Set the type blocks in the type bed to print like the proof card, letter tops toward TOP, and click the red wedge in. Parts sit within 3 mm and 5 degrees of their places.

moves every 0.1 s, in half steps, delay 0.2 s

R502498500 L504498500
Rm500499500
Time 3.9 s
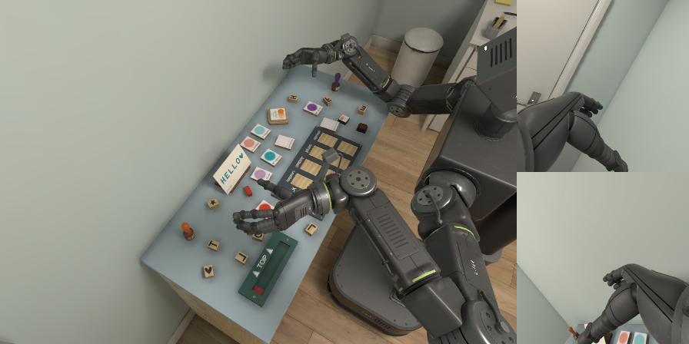C556 R521680467458506409410485541081t513490603i518589604m503590605r489590602l476588586e618724474 L489641329410523537541520589081t513510603i518411604m503411605r489410602l476412586e574640269

Ri498500500m500484499r500491501l500498501
Ri496500500m500463488r500464495l502480506
Ri496500500m501454468r502447472l505455497
Rm502466464r502459456l506450473
Rm501486475r502482464l503470461
Rl502491470
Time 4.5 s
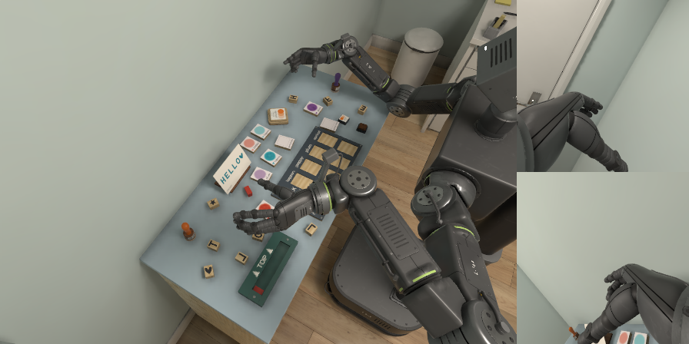C556 R521680467458506409410485541064t513490603i514589604m504544583r490541585l480552588e618724474 L489641329410523537541520589081t513510603i518411604m503411605r489410602l476412586e574640269

Rm500499495r500500496l500500487
Rm500500496r500501496
R504498500498500500500
R508492500490498500500r500500498
R512480500476496498500e508500506
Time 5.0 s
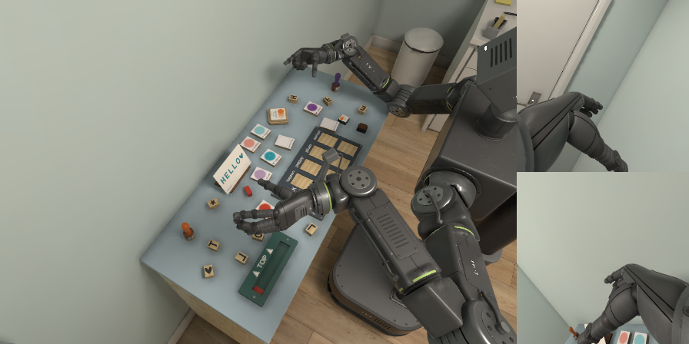C556 R521680467458506409410485541060t513489603i513588604m505537563r491534557l482532551e618724474 L489641329410523537541520589081t513510603i518411604m503411605r489410602l476412586e574640269

R518466500458492497500e514498512
R526450503440486493500e520496518
R534438509418480488500e526494519
R538430517400474482500e530494521
R543426527380466476500e538492523
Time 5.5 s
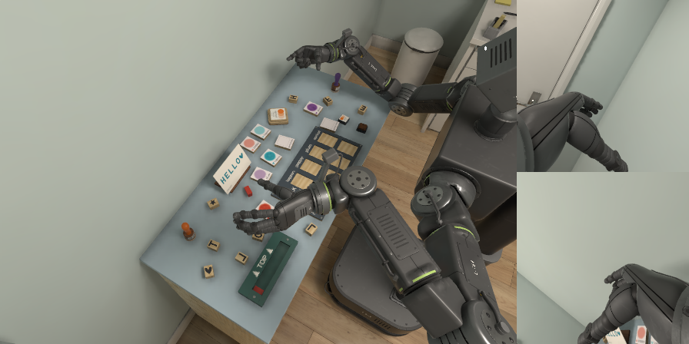C556 R524673467463483409408497538061t513489603i513588604m505537563r492534556l482532551e620724475 L489641329410523537541520589081t513510603i518411604m503411605r489410602l476412586e574640269

R543426541363456469500e543492527
R541434555347446461500e547488529
R535450569335438453500e551486529
R524474580323430447500e555484529
R514502584313422442500e557480531
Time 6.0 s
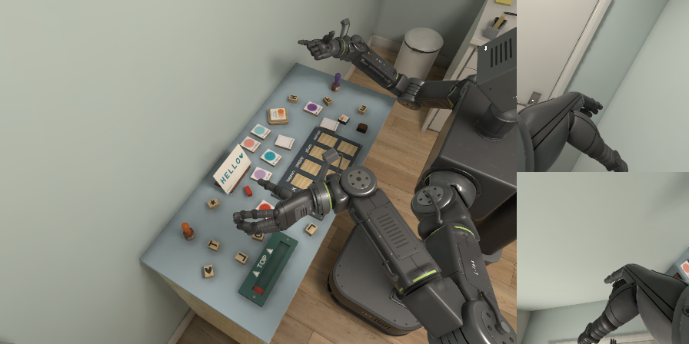C556 R533656476473419449407535493061t513489603i513588604m505537563r492534556l482532551e629722481 L489641329410523537541520589081t513510603i518411604m503411605r489410602l476412586e574640269

R502534580303418438500e559478531
R493566568295418436500e561474529
R489592554289422434500
R493616540287432432500
R501626528291450432500
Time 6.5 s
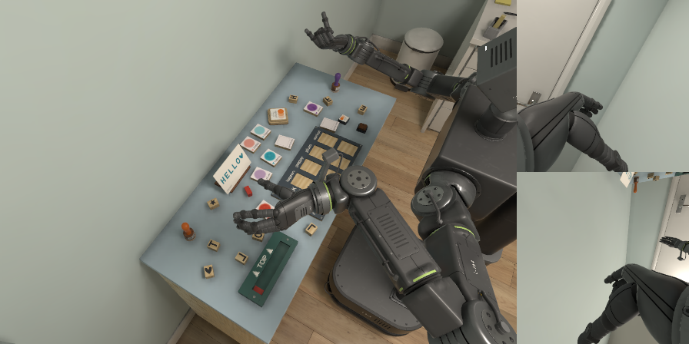C556 R532664497431447549451484414061t513489603i513588604m505537563r492534556l482532551e643717488 L489641329410523537541520589081t513510603i518411604m503411605r489410602l476412586e574640269

R514628514301468428500
R530624491316482424500
R545616469334490423500e540462521
R557604449352494423500e536464517
R567588435371498425500
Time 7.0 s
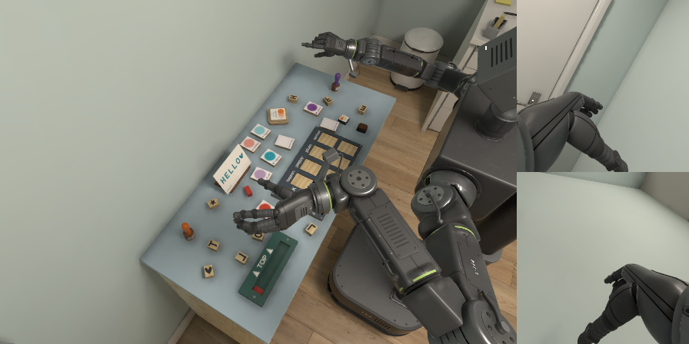C556 R535694498421557525439423481061t513489603i513588604m505537563r492534556l482532551e654710492 L489641329410523537541520589081t513510603i518411604m503411605r489410602l476412586e574640269

R571570429389498428500
R569554431409498434500
R563538439429498443500
R553524451447498455500
R539514465463500469500
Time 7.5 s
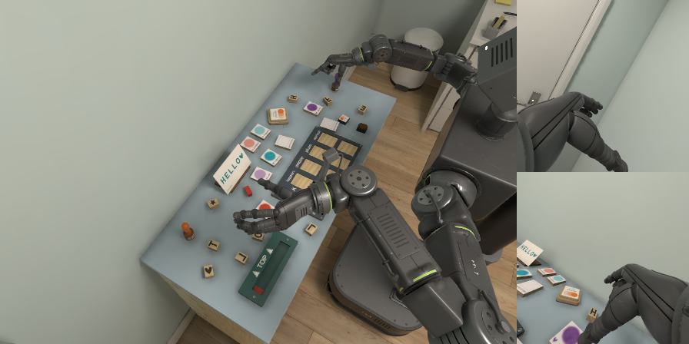C556 R548709484455583468411462527061t513489603i513588604m505537563r492534556l482532551e659705494 L489641329410523537541520589081t513510603i518411604m503411605r489410602l476412586e574640269

R524506480480500482500
hold
hold
hold
hold
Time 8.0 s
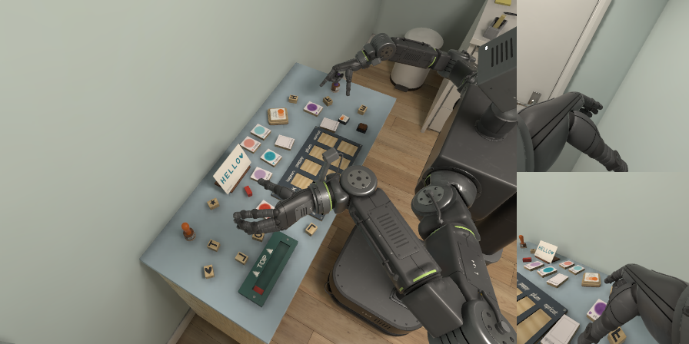C556 R555712478470582450407485533061t513489603i513588604m505537563r492534556l482532551e661703495 L489641329410523537541520589081t513510603i518411604m503411605r489410602l476412586e573640269

hold
hold
R502498500
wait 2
R490502508500498498500t500505501i499494501
R474508519500496496500t500511501i499489501
R451516535498494492500t500512501i500488500
R429526551498492490500t500512500
R407536568498490486500t500511500i500492499
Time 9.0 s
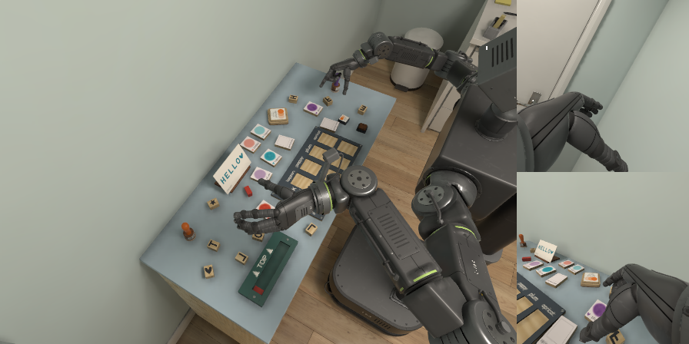C556 R552712480472582450406487531048t513497605i512578606m505537563r492534556l482532551e659703495 L489641329410523537541520589081t513510603i518411604m503411605r489410602l476412586e574640269

R395546576498490484500t500511500i500491500m500500499r500500499l501501499
R399554572498490486500t500501500i500498500r500500499
R413556560500492488500t500503500i500495500
R441552541500494492500t499500500i500501500r500500501
R466542525t500501500
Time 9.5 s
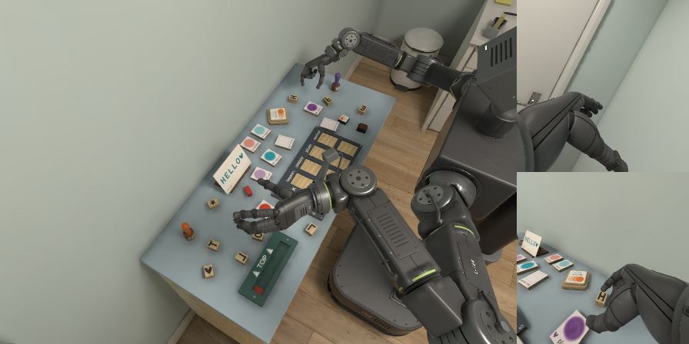C556 R533721494484582445403497524030t513510605i513568605m505537562r492534555l482533550e635706494 L489641329410523537541520589081t513510603i518411604m503411605r489410602l476412586e574640269

R486530512502500498500
hold
R500506502
hold
hold
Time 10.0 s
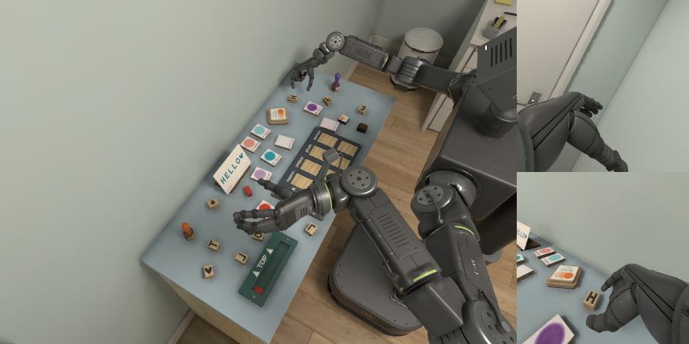C556 R527728498488583445402500522029t513511605i513568605m505537562r492534556l483533550e623706491 L489641329410523537541520589081t513510603i518411604m503411605r489410602l476412586e574640269

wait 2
R494506496500502500500
R484514490498504500500
R472530483496506502500
R466540479496506502500
R472542481
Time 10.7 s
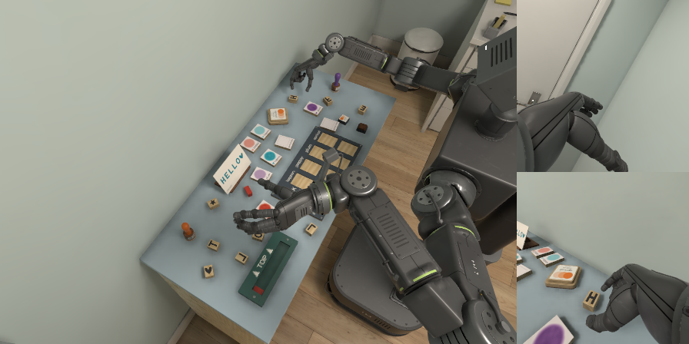C556 R526730498487583445403501523029t513511605i513568605m505537562r492534556l483533550e623706490 L489641329410523537541520589081t513510603i518411604m503411605r489410602l476412586e574640269

R480536486498504500500
R492522492
R498512498
hold
hold
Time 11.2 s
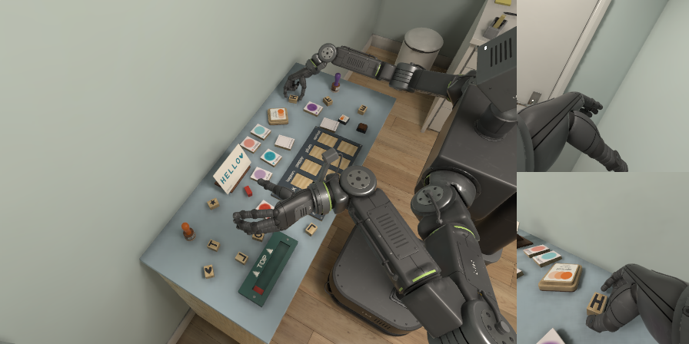C556 R520737494485581444403501526029t513511605i513568605m505537562r492534556l483533550e618709487 L489641329410523537541520589081t513510603i518411604m503411605r489410602l476412586e574640269

hold
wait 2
Rt500505500i500494500
Rt500511500i500489500
Rt500505500i500495500r500500499
Rt500501500m500500501
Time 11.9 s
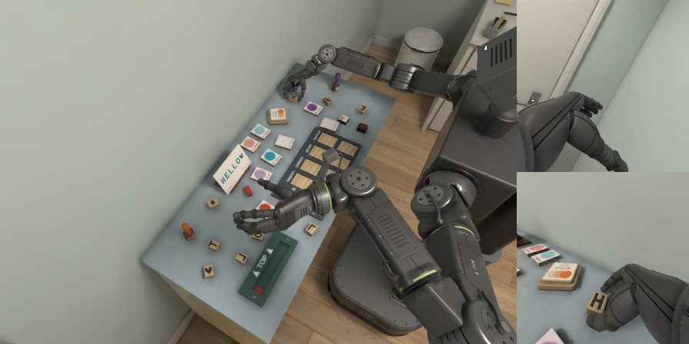C556 R520738494485581444404501526025t513514605i513565605m505537562r492534556l483533550e618709487 L489641329410523537541520589081t513510603i518411604m503411605r489410602l476412586e574640269

Rt500503499i500496499
Rt501511498i501488498m500500499r500500498l500500499
Rt501518495i502482495m500500497r500500497l500500498
Rt501519495i502481495
R502490498m500500497r500500498l500500498
R504474498t502519495r500500498l501500498
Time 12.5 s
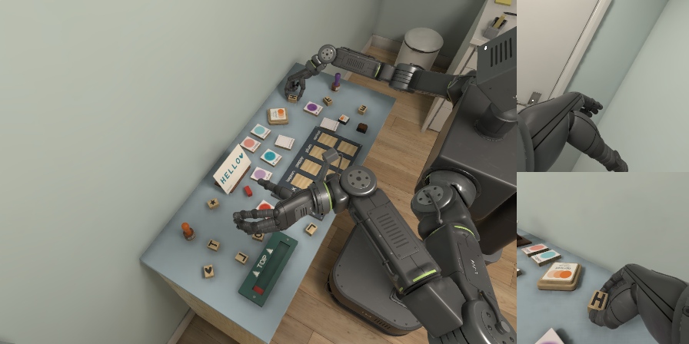C556 R520738494485581444404501526016t513520604i513559605m505537560r492534553l482533548e618709487 L489641329410523537541520589081t513510603i518411604m503411605r489410602l476412586e574640269

R514450492m500500497r500500498
R530426483r500500498l500500498
R553418469
R577428454i503481494m500500498r500500498l500500498
R585450450
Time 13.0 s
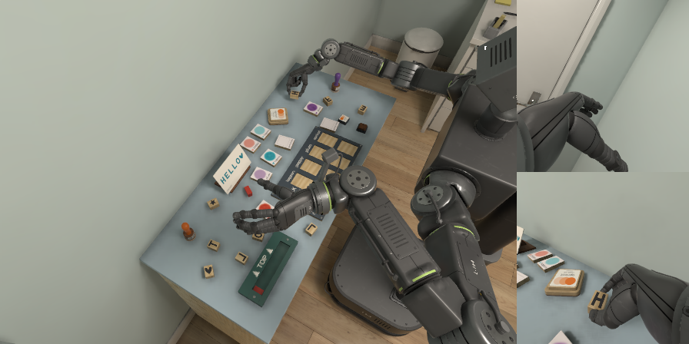C556 R524728492485582444404500527016t513520604i512559605m505537556r492533550l482533545e623708490 L489641329410523537541520589081t513510603i518411604m503411605r489410602l476412586e574640269

R575472455m500500498r500501498l500501499
R553488469
Rm500501498l500501499
R512498492
hold
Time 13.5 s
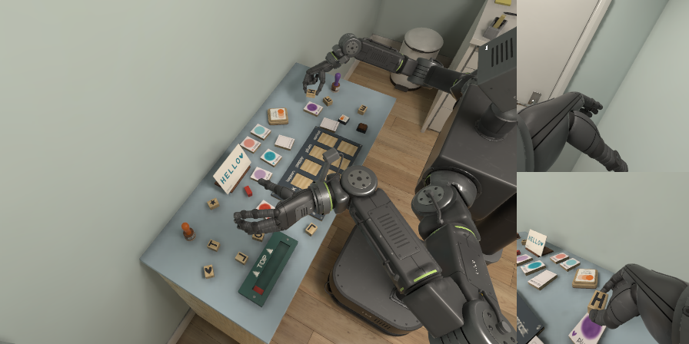C556 R536721484485582445404500527016t513520604i512558605m505537554r492534548l482534543e636709493 L489641329410523537541520589081t513510603i518411604m503411605r489410602l476412586e574640269

Rr500501499
hold
hold
R502492500e502488504 L502492500
R502480500e502476504 L502480500e498482500
R502462500e502462502 L502464500e498466500
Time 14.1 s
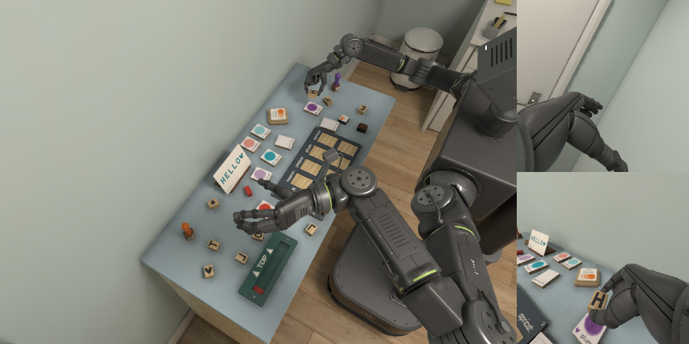C556 R537721484485581444404501526016t513519604i512558605m505538553r492535547l482535543e637709493 L489641329410523537541520589081t513510603i518411604m503411605r489410602l476412586e574640269

R502446500e500452500 L504448498e498454500
R502434500e498442502 L504434498e498444500
R502432500e498440502 L502432498e498442500
R502438500e498442500 L502436500e498442502
R502444500e500446500 L502444500e498444500
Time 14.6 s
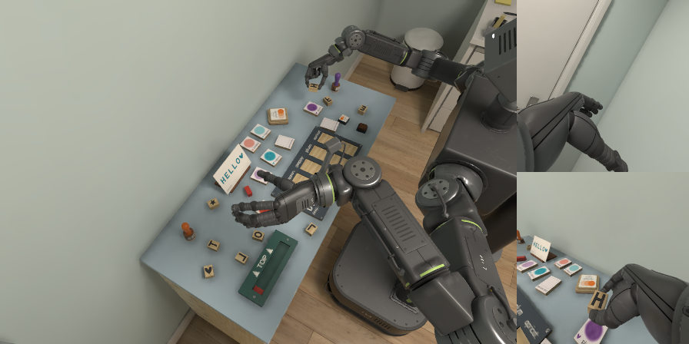C556 R537712484485581444404501526016t513519604i512558605m505538553r492535547l482535543e637701493 L489632329410523537541520589081t513510603i518411604m503411605r489410602l476412586e574633269

R502444500t500519494r499501500e500446500 L502442500e498446500
R502446500e500448500 L502446500e498448500
R502446500e500450500 L504448498e498450500
R502448498e500450500 L504448498e498450500
R502448498e500448500 L504448498e498448500
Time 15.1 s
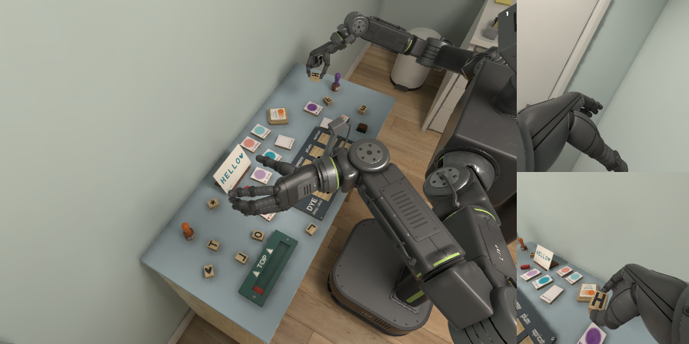C556 R537699484485581444404501526016t511520604i512558605m505538553r491536547l482535543e637687494 L489619329410523537541520589081t513510603i518411604m503411605r489410602l476412586e574620269

R502448498e500448498 L502446500e496446500
R502448500t503519495e500448498 L502448500e496446500
R502454500e502450498 L502454500e496446500
R502466500e502460498 L504468500e498458500
L504482500
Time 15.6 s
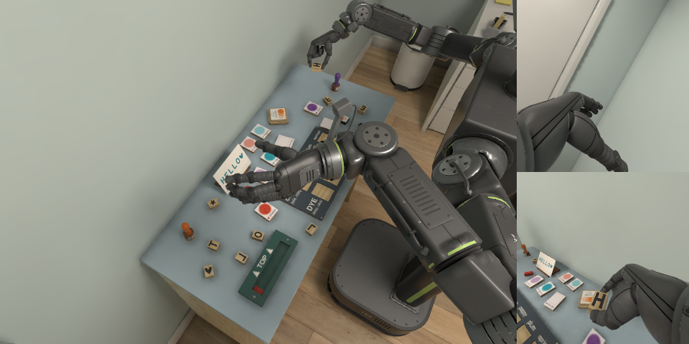C556 R537689484485581444404501526016t511520604i512558605m505538553r491536547l482535543e637678494 L489609329410523537541520589081t513510603i518411604m503411605r489410602l476412586e574611269

hold
hold
hold
B500504500
B500513500
B499525500
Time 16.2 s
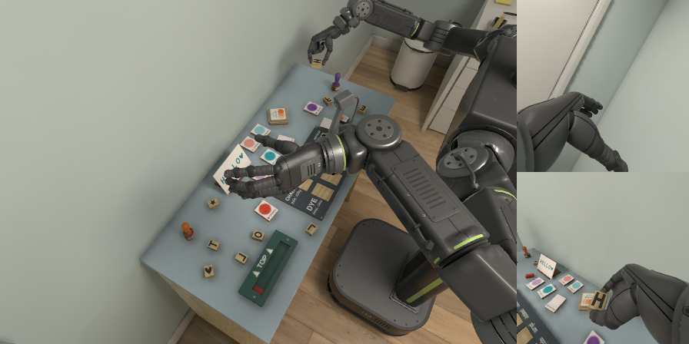C556 R537687484485581444404501526016t512520604i512558605m505538553r491536547l482535543e637673493 L489606329410523537541520589081t513510603i518411604m503411605r489410602l476412586e574605269

R498496492502500500500 B499537500
B499547500
B499555500
B499559500
B499561500
